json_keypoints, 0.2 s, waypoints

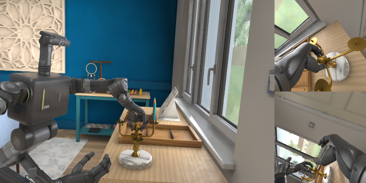R 584 -280 168, 11 90 42, 99 -15 5, 50, tips 15 14 125, 24 79 125, 6 79 125, -10 40 66, -21 39 59. L 594 54 175, 0 -1 -100, -87 -50 0, 29, tips 15 -25 125, 24 -68 126, 6 -69 125, -10 -40 66, -22 -39 59. Base. Camera 939 -850 499, -36 92 -14, 93 37 5
{"right": {"points": [570.0, -388.0, 117.5, 548.9, -274.6, 165.7, 618.3, -284.9, 169.3], "thumb": [14.8, 14.0, 124.6], "index": [23.5, 79.3, 125.2], "middle": [6.0, 79.0, 125.3], "ring": [-9.8, 40.2, 65.7], "little": [-21.3, 38.6, 59.2]}, "left": {"points": [593.6, 55.0, 295.5, 572.5, 42.0, 175.5, 615.2, 66.6, 175.5], "thumb": [15.1, -24.5, 124.7], "index": [24.1, -68.3, 125.8], "middle": [6.4, -69.2, 125.2], "ring": [-9.5, -40.1, 65.5], "little": [-21.6, -39.1, 58.8]}, "base": [0.0, 0.0, 0.000]}

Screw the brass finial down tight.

{"right": {"points": [570.0, -387.9, 117.6, 549.0, -274.5, 165.9, 618.2, -284.8, 169.5], "thumb": [14.8, 14.1, 124.6], "index": [23.5, 79.4, 125.2], "middle": [6.0, 78.9, 125.3], "ring": [-9.8, 41.0, 65.3], "little": [-21.0, 38.6, 59.2]}, "left": {"points": [593.3, 54.2, 295.1, 581.5, 45.3, 175.1, 604.2, 63.8, 175.1], "thumb": [15.0, -28.1, 124.8], "index": [24.1, -61.3, 125.8], "middle": [6.4, -64.7, 125.2], "ring": [-9.6, -40.4, 65.0], "little": [-21.5, -39.1, 59.5]}, "base": [0.0, -0.1, 0.000]}
